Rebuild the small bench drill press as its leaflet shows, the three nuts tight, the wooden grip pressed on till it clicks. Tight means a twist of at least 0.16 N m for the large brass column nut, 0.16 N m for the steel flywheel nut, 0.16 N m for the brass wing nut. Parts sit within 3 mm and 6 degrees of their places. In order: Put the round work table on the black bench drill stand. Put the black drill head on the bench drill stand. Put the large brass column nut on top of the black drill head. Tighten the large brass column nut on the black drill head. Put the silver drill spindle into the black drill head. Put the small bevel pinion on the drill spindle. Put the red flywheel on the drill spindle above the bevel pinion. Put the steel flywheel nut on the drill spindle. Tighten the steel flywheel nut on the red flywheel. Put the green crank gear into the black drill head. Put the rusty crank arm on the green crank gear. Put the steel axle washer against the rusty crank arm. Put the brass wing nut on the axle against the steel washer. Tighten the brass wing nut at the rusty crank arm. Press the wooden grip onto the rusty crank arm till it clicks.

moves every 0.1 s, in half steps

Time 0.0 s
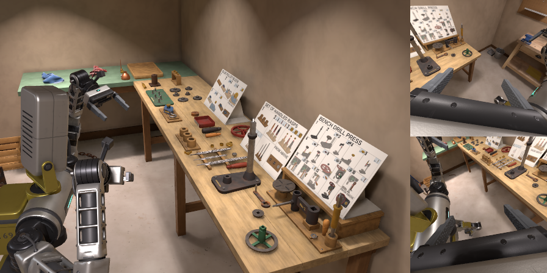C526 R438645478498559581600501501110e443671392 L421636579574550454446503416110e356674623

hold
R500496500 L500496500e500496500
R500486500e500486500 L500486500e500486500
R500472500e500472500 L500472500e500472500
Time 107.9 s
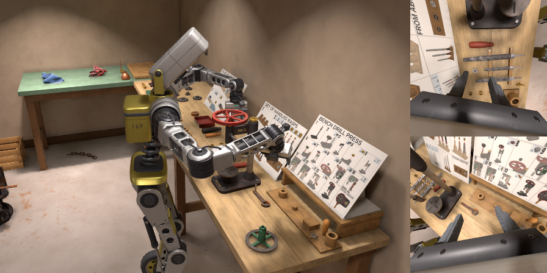C526 R581681571526579556591499458072e504648507 L548700691503600493400503498046e495643745

L505612546506514500500
L505614542506514502500
L505616538506514502500
L505612532506514502500e508534492
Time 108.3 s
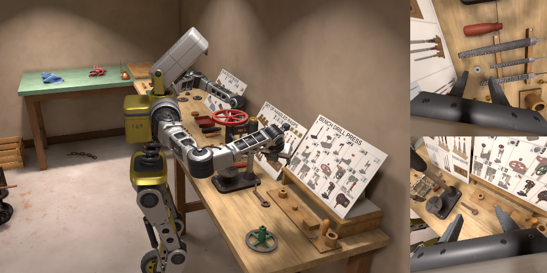C526 R581681571526579556591499458072e504648507 L549725700501600497400501509046e493653746

L502602528504512502500
L502582520504512500500
L500562512504510500500
L500536506504506500500
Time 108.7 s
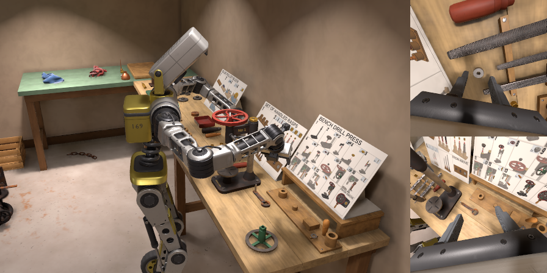C526 R581681571526579556591499458072e504648507 L550742704500600500401500517046e495659744

L500514502
hold
L500500500
hold
L500506500498500500500
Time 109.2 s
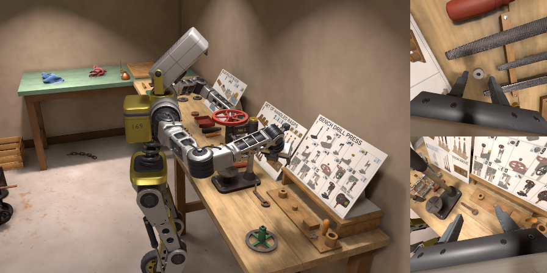C526 R581681571526579556591499458072e504648507 L550743704500600500402500518046e496660743

L500518500
L500526502
L500530500
L502522500
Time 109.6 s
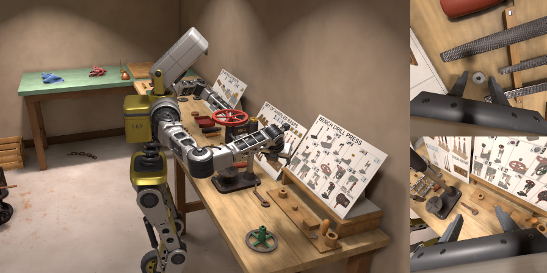C526 R581681571526579556591499458072e504648507 L550749704500600500402500518046e496662742

L500512500
L500504500500500500460
L500500500500500500460
L500498500500500500460
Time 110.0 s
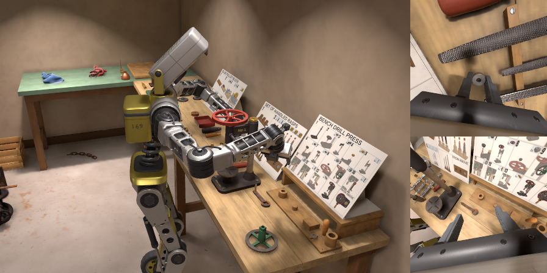C526 R581681571526579556591499458072e504648507 L550750704500600500402500518026e497663742

L500498500500500500490
L500500500500500500490
L500500500500500500490
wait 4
R486492514522506520468 L500482500
R470484529545512541500 L502460498500496498500
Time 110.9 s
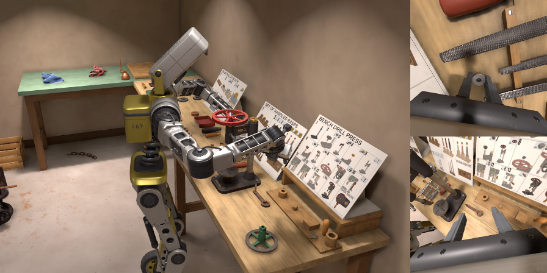C526 R579680573520574564589514456043e504648506 L550747704500600500401500517026e496662742

R453474543551514553500 L504442494496476488500
R439466555549512559500 L504428492494454480500
R427458565549508563500 L504412486490440476500
R421454569547504567500 L504400478486436476500e464464525
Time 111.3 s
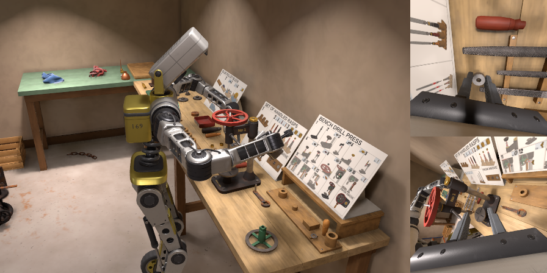C526 R565672586498550587566566464040e502650506 L551730701516599496403515481026e490657748

R417454573543498571500 L504392472484436480500
R417454575539492573500e508506504 L501388468484438484500
R421456577537488573500e514508508 L499388464482440488500
R429460575531484569500 L499390462480442490500
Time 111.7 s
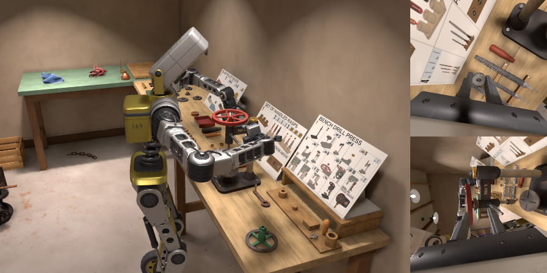C526 R548663602473514595521597491040e504652507 L551705694530595494424520438026e485649750

R449474565521486552500 L497392458480444492500
R467486553513490532500 L495392452480444494500
R479494542506496514500 L495394448478442496500
R487500532 L493396446476442498500
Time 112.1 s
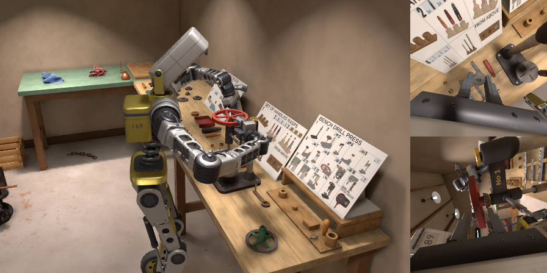C526 R541660613466500594500600500040e509655510 L549681684537593493459510409026e490642748

R494500518 L489400440476440502500e545446465
L489404434476438504500
L487410426476436506500
L483416420476434510500
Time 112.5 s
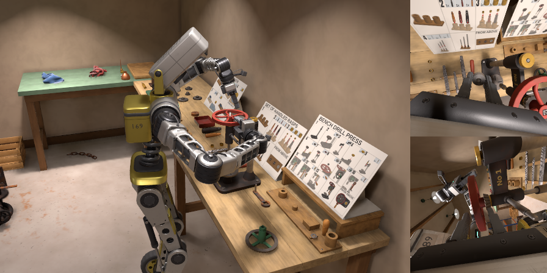C526 R540660615466500594500600500040e510655511 L546660668536593494505492400026e501630739

L480426412476430514500
L476438406478426518500
L474452400480422522500
L472468398482420524500e532442401
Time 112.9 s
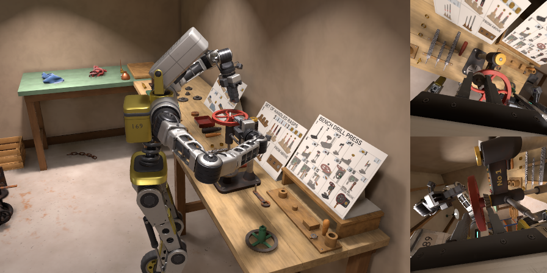C526 R540660615466500594500600500040e510655511 L541648647524597497559483421026e512617720

L470490405488422528500
L473506416492426528500e517464416
L479518440496436526500e505472438
L485524464498450522500e503486462
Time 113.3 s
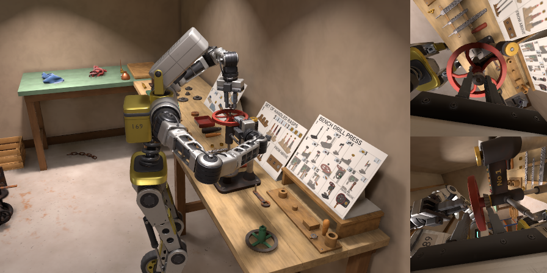C526 R540660615466500594500600500040e510656511 L535650631504600501593496462026e515608701

L494516486500472512500
L498506498500490504500
hold
L500500500
hold
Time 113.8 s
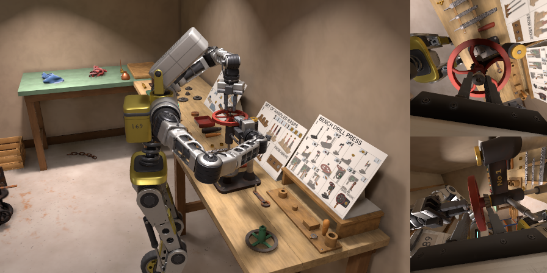C526 R540660615466500594500600500040e510655511 L535651630501600501596500470026e516608699

L500506498
L500512496498502500500
L500514496
L500512500
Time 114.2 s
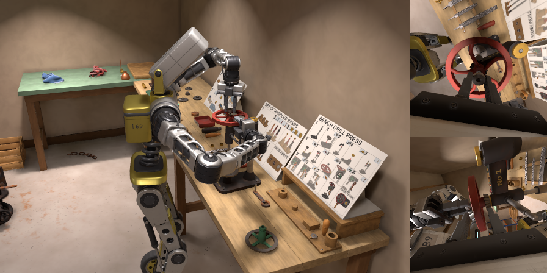C526 R540660615466500594500600500040e510655511 L535653630500600500595500469026e516609699

L500508500
hold
hold
hold
L500506500
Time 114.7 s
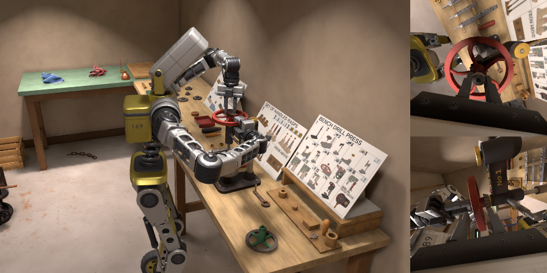C526 R540660615466500594500600500040e510655511 L535654630501600500595499470026e517609699

R500500500500500500460 L500512500
L500510500
L500504500
hold
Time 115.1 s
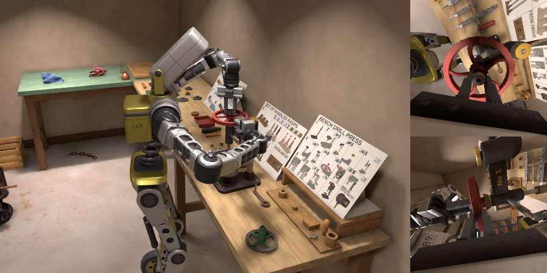C526 R540660615466500594501600500015e510655511 L535656630501600500595499470026e517610699

L500504500500506500500
L500504500500546500500
L500504500500590500500
L500504500500610500500
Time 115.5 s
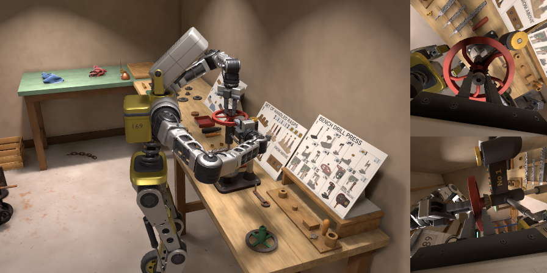C526 R540660615466500594501600500015e510655511 L535656630500600500580500440026e518612699

L500504500500614500500
L500502500500614500500e508518500
L500502500500614500500e502506502
L502502500500614500500
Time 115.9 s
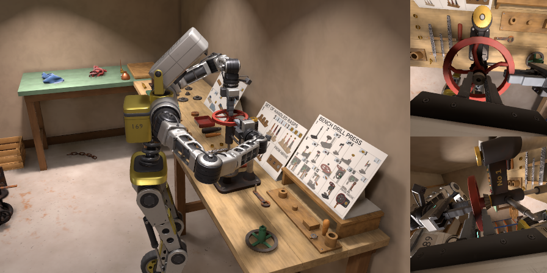C526 R540660615466500594501600500015e510656511 L535656630501600500507500400026e520616699

L502502500500614500500e500502502
L502502500500614500500
L502502498500614500500e498498502
L502502498498614500500e500500502
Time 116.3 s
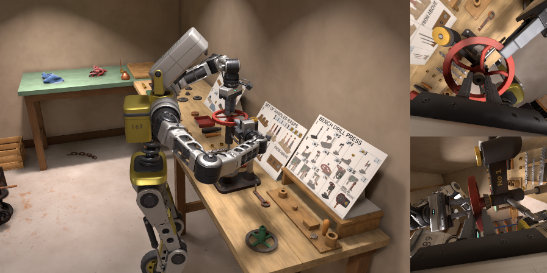C526 R540660615466500594500600500015e510656511 L535656630501600501429501430026e520617699

L502502498498612500500e498496504
L502502498500612500500e500502502
L502502498500614500500e500502500
L500502498500614502500e502502500
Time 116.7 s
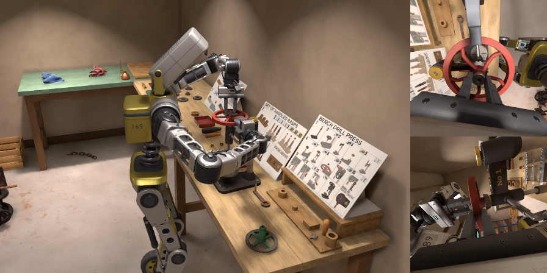C526 R540660615466500594500600500015e510656511 L535656630501600500400501508026e520616700

L500502498500612500500e502504500
L500502498500612500500e500500500
L500502498500614502500
L500502498500614500500e500498498
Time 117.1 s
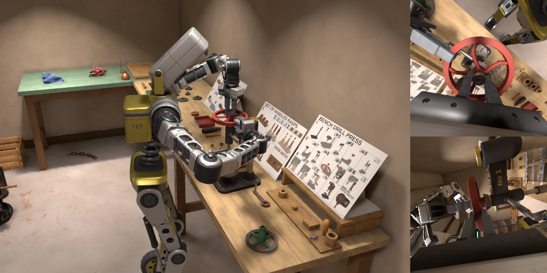C526 R540660615466500594501600500015e510655511 L535656630501600500440501580026e521617700

L500502498500612500500
L498502498500612500500e498494498
L498502498500614500500
L498502498500614500500e500498498
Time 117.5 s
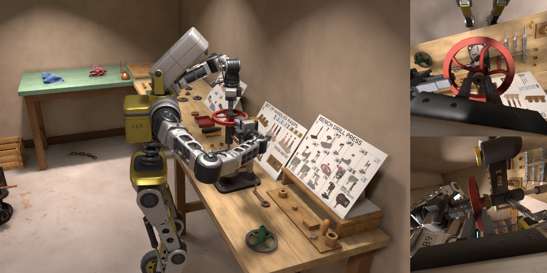C526 R540660615466500594501600500015e510655511 L535656630501600500521500598026e521617699

L498502498502614500500e500498498
L498502498500612500500
L498502500500604500500
L498502500500566500500
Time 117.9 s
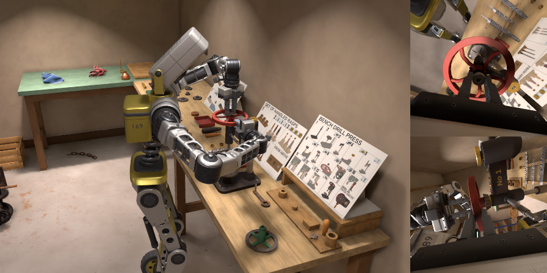C526 R540660615466500594501600500015e510655511 L535656630501600500586499550026e522619699

L500502500500524500500
hold
hold
L500502500500500500514
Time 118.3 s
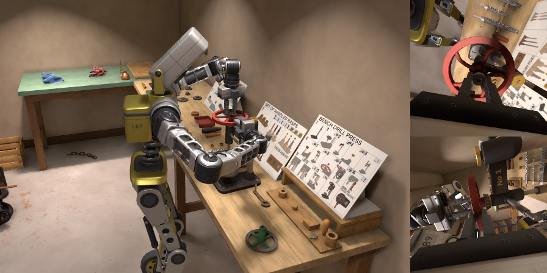C526 R540660615466500594501600500015e510655511 L535656630501600500591499541026e522620699

L500502500500500500513
hold
L500498500500498500500
L500498500500490500500e496490500
